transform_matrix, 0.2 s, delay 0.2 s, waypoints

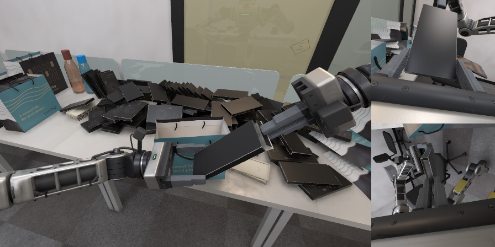R 435 -62 313, -13 74 -66, 11 -65 -75, 7. L 413 65 209, 18 -97 14, -98 -18 0, 86. Camera 125 23 526, 79 22 -58, 26 -96 0
right matrix: 0.985 0.113 -0.132 0.435 0.173 -0.647 0.743 -0.062 -0.002 -0.754 -0.657 0.313; gripper: 0.007
left matrix: -0.027 -0.984 0.179 0.413 0.137 -0.181 -0.974 0.065 0.990 -0.002 0.140 0.209; gripper: 0.086

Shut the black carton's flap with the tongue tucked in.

right matrix: 0.985 0.141 -0.099 0.434 0.172 -0.808 0.563 -0.056 0.000 -0.572 -0.820 0.316; gripper: 0.008
left matrix: -0.025 -0.983 0.179 0.412 0.134 -0.181 -0.974 0.065 0.991 -0.001 0.136 0.209; gripper: 0.082
